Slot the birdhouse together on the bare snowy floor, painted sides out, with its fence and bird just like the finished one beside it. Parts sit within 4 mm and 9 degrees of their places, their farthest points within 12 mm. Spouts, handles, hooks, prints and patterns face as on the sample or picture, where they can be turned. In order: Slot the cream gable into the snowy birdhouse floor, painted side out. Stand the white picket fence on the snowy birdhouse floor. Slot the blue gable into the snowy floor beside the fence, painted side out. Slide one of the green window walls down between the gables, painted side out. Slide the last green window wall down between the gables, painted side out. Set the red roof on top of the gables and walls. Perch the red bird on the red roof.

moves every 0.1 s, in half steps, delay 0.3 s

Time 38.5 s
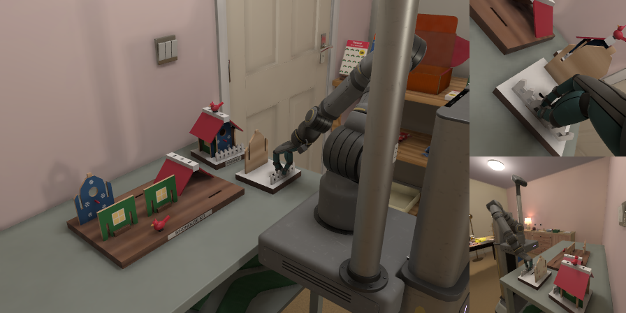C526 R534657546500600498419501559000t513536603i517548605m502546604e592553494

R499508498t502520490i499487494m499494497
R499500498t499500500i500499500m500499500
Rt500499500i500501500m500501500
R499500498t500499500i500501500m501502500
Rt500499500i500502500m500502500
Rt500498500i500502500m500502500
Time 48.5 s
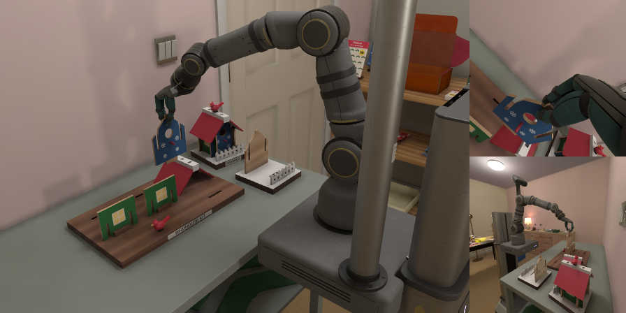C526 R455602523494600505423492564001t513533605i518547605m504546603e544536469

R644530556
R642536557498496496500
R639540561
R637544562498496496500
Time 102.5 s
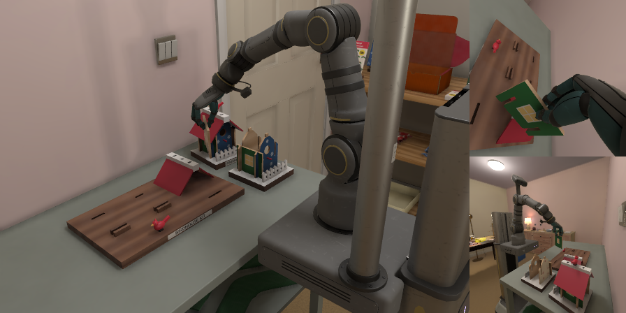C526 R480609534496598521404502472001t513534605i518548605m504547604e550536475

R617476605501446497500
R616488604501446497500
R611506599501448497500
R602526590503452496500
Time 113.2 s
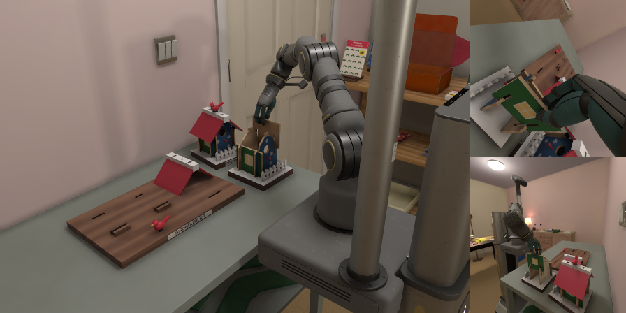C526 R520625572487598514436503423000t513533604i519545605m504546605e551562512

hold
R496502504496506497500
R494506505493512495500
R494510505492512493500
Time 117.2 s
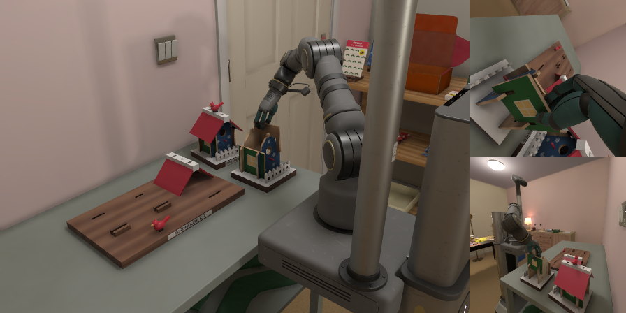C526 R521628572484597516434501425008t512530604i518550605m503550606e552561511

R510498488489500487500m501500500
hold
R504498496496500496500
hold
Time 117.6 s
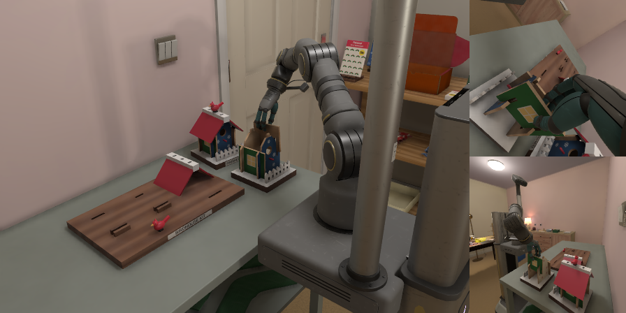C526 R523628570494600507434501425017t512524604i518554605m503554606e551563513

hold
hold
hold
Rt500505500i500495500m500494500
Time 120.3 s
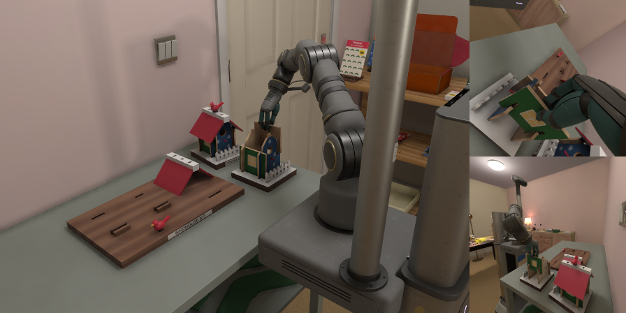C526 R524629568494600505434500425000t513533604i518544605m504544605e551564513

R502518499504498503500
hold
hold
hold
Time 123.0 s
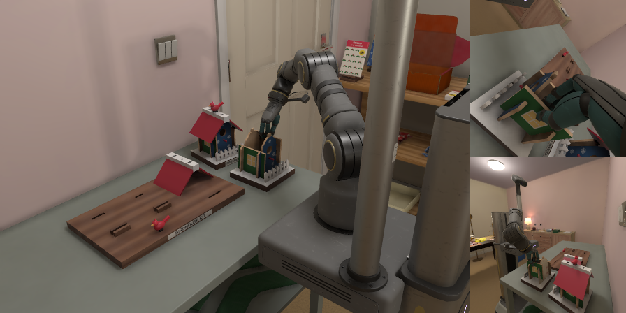C526 R524638569494600502436498423000t513532604i518544605m504544604e551569516

hold
hold
hold
hold
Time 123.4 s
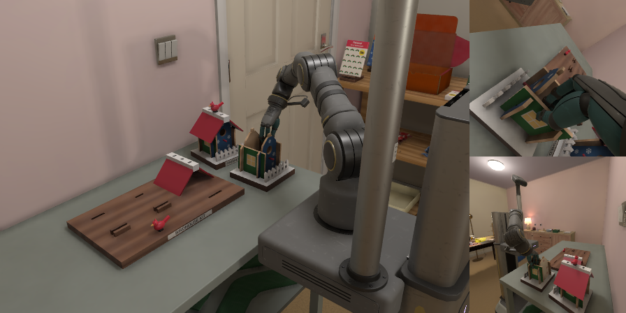C526 R524641569495600502436498423000t513532604i518544605m504544604e550570517

hold
R497518504497500499500
R496522504494498496500
R496526504
R496528504493498495500
R495528503493500495500
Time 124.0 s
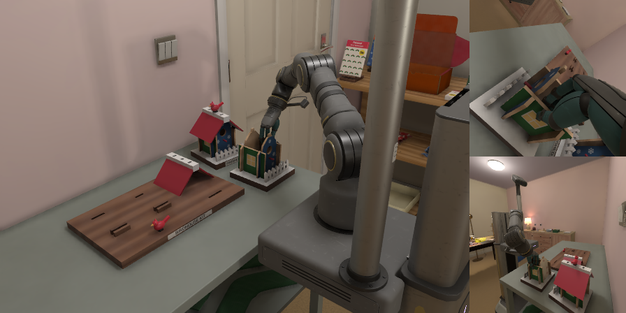C526 R524642569495600502436498423000t513532604i518544605m504544604e550571517

R495528503
R495528503496500496500
hold
hold
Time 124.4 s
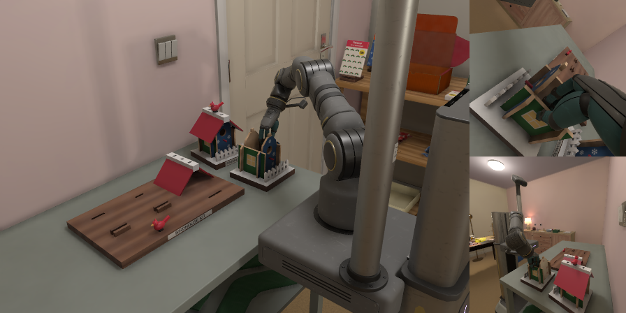C526 R524643569497600499437497422000t513532604i518544605m504544604e550575518

R497528504
hold
hold
hold
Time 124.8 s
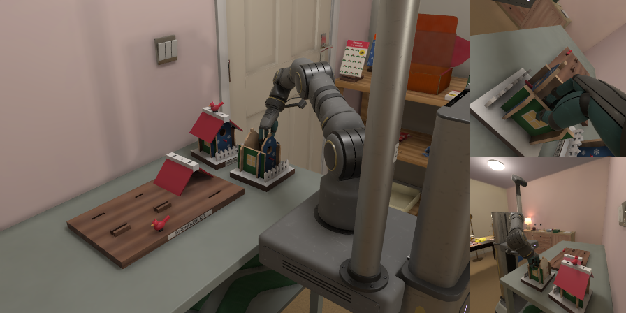C526 R524644569498600498437497422000t513532604i518544605m504544604e549576519

R497528504
R496528504
R494528505
hold
R494528505
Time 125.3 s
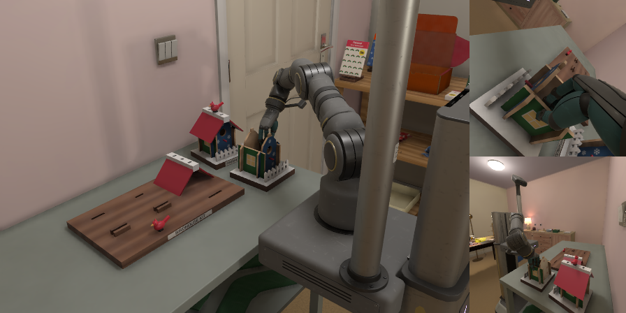C526 R524644569499600497437497422000t513532604i518544605m504544604e549577519

hold
hold
hold
R498514501t504529484i498480489m500490495
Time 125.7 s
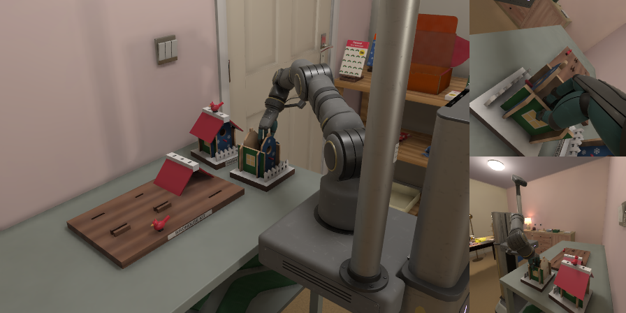C526 R523644569499600497437497422000t513532604i518544605m504544604e549578519

R500504500t501511496i499493497m500496498
R500502500t500499500i500501500m501500500
Rm502501500
Rt501499500i500502500m501502500
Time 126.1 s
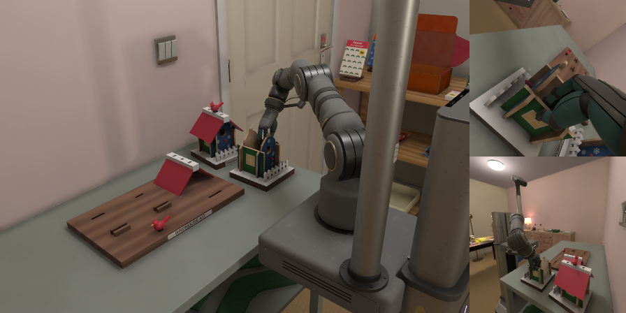C526 R523644570499600497437497422000t513532604i518544605m502544604e549578519

Rt500499500i500502500m500502500
R500500500t500495500i500507500m500506500
Rt500492500i500509500m500509501
Rt500494500
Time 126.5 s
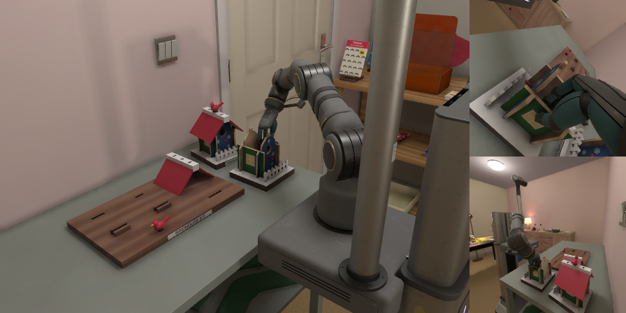C526 R523644570499600497437497422005t513529604i518547605m504546604e549577519

Rt500497500i500504500
R500498500t500504500i500497500m500498500
R500488500t501510498i500494499m500496499
R500476500t500502500i500499500m500498500
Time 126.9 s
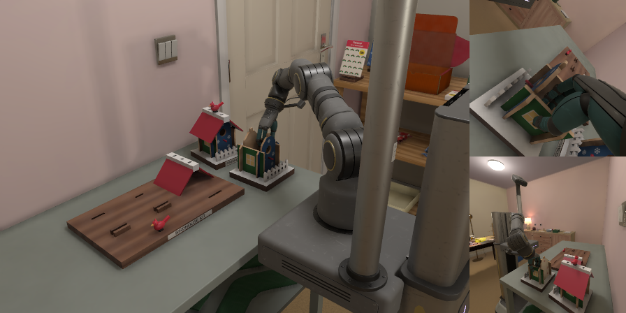C526 R523644570499600497437497422020t513523604i518555605m504555605e549577519

R500456500t500507498i500495498m500497499
R499440498t502519493i499487495m500493497
R497420495t500500501i500499500m500499500
R491408487t500504499i500498500m500498500
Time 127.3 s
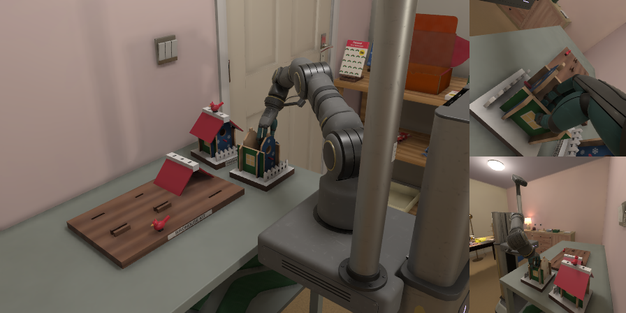C526 R523642570499600497437497422011t513528603i518552605m504552605e549576519

R472408465502500499500t499490503i500506502m500504502e485430461
R450424444504500498500
R432468433
R427514433504500500500t500497501
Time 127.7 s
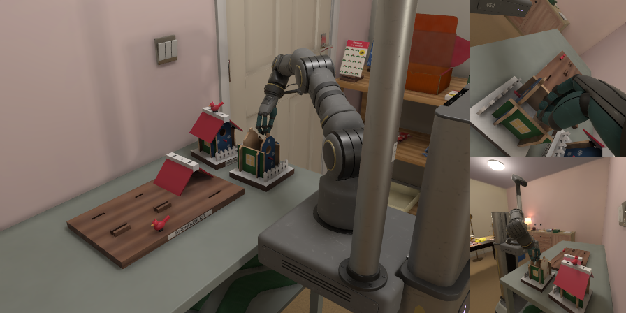C526 R523630569499600497437497422001t513535602i518547604m504549604e549572517

R439550450504500500500
R456566466
R472562480
R486552489
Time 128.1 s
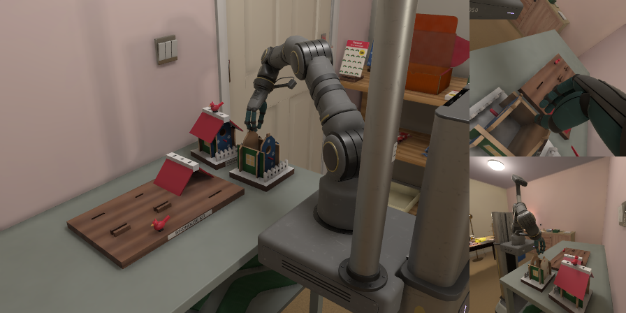C526 R513626560500600499437499422012t513527604i517551605m504552605e546560510

R494534496
hold
hold
hold
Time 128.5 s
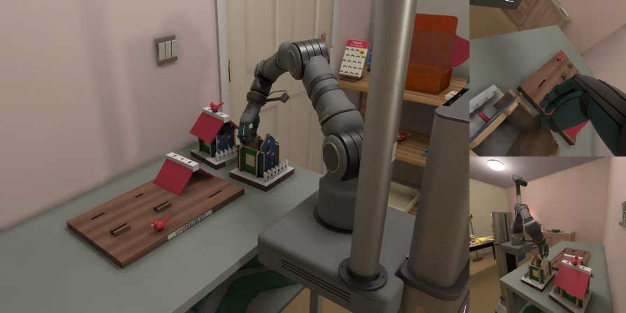C526 R509634556500600500437500422012t513527604i517551605m504552605e543560508

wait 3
Rt500505500i500497500m500495500
R502502499
R503504501t500505500i500496500m500495500
R503506501t500505500i500496500m500495500
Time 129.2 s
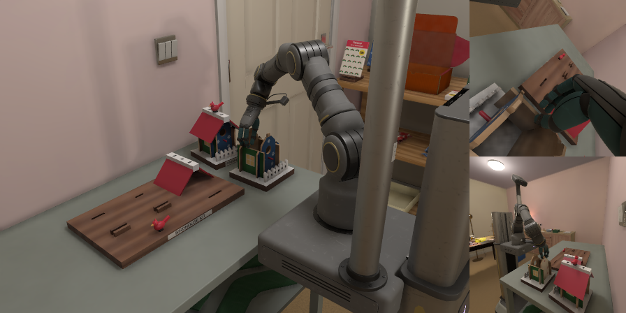C526 R508636556500600501437500422012t513527604i517551605m504552605e543561509

R501506502t500505500i500496500m500495500
R500506500t500505500i500496500
Rt500503500i500496500
Rt500505498i500497499m500498499
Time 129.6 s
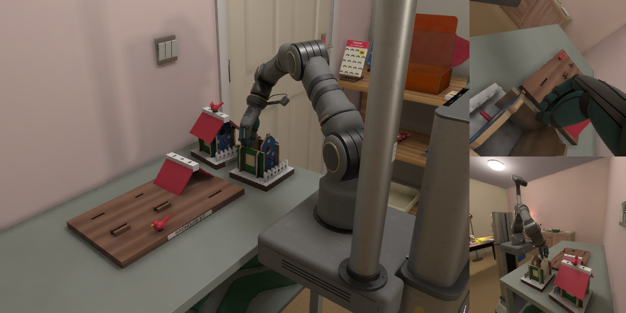C526 R509637556500600501437500422002t513532605i517548605m504546605e543561509

Rt502519492i499489495m500493497
Rt501513495i500493497m500495498
Rt501504499i500498500m500499500
Rt501503499
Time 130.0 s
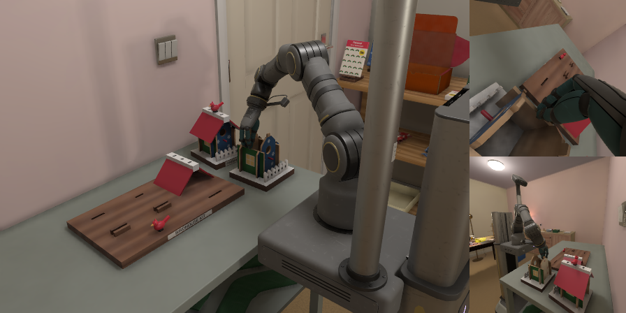C526 R509638556500600501437500422000t513535605i517544605m504543605e543561509

R500500500t500503499i500498499
R500504500t500503499
R501510502
R501514502
R502518504
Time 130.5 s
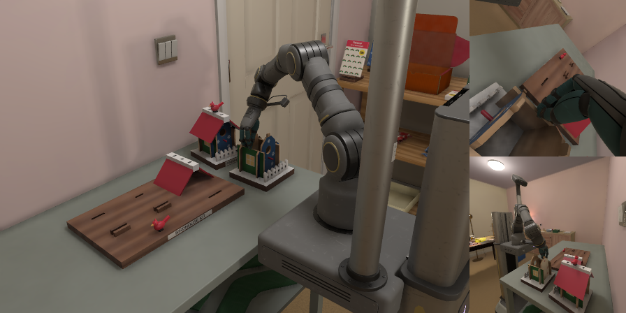C526 R509638556500600501437500422000t513537604i518545606m504542605e543561509

R502520504t500504498
R502524504t502518492i499488495m500495498
R504528504t505532481i498479489m501491495
R504532504t505533480i497479488m501490495
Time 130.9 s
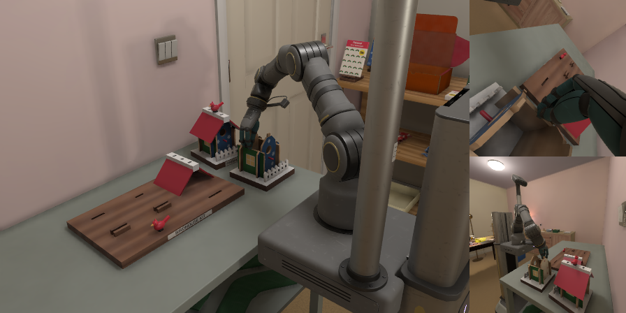C526 R509638556499600501437500422000t513536605i518545605m504540604e543561509

R502536504i497479488
R497502504t506533479
R499502503t506534478i497478487
Rt506534477
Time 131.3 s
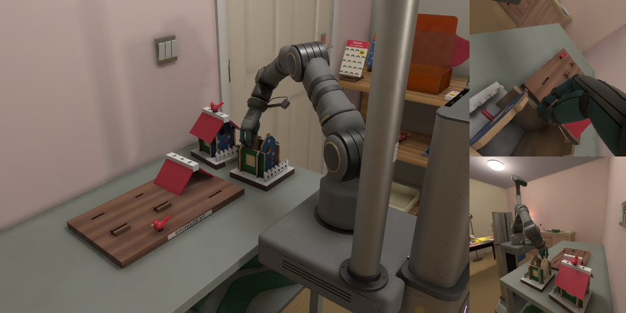C526 R509639556499600501437500423000t512538604i518543605m503536602e543562510

R498502501t506534477i497476486m501493496
Rt506535475i497476485m501493495
hold
R500502500t506527480i497477486m500496497
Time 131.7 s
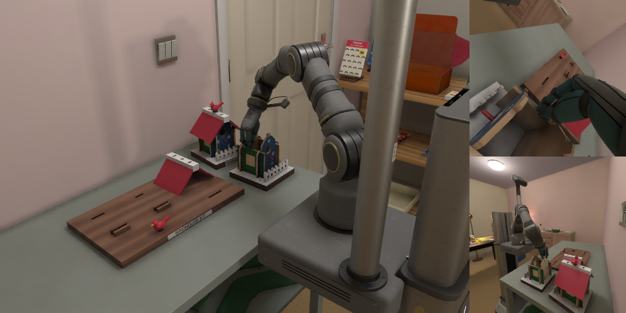C526 R509639557500600500437500423000t512539604i518543605m504536602e543562510

R502488499t506523483i498483489
R502478499t506523483
R500478500t506524482i498482489
Rm500496498
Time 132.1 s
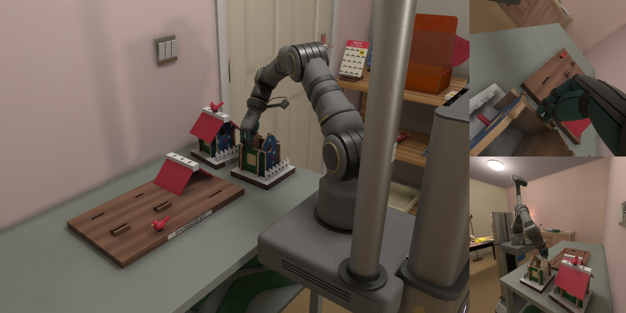C526 R509639557500600500437500422000t512549599i517537602m504533600e543562510

hold
Rt506522484i498484490m500497498
Rt504515490i499488492m500500499
Rt502509496i500493494m499503500
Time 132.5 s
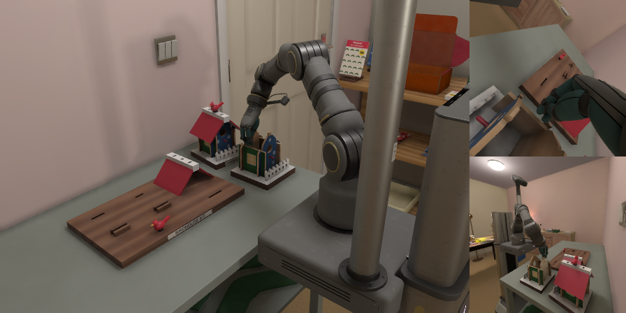C526 R509636557500600501437500422000t512549599i517537602m504533600e543561509

R500498500t502504499i501496496m499504501
R499488498t501495502i503503500m498512504
R498474496t501476506i503516504m497524506
R492460488t498462506i503526503m498529504
R478452478501502502500i501525502m499525502
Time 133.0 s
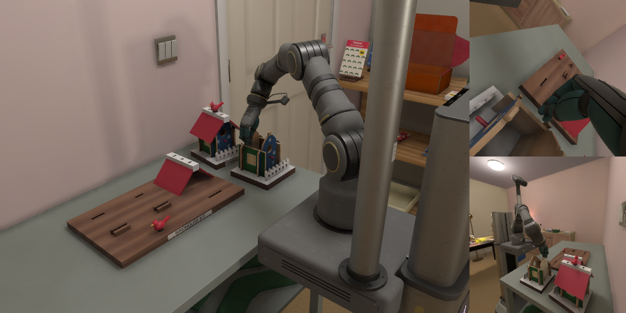C526 R509636557500600501437500422000t509549600i515538601m504534599e543561509

R451458468504502504500t500476501m501515500
R420472464506504508500i498507500m501506500
R391494464507504510500m501502501
R369510469507504514500t501499500i498501501
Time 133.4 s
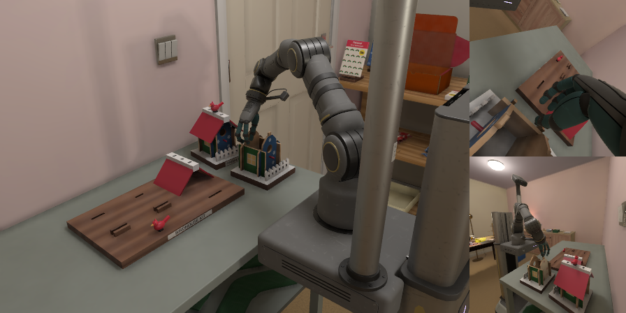C526 R508632556500600501437500422018t510527605i521556604m501558604e544558507

R355518473508504516500t501500500i499500501
R349522479508504516500
R352522479510504515500m501499500
R359522480509504513500t502501499i499499500
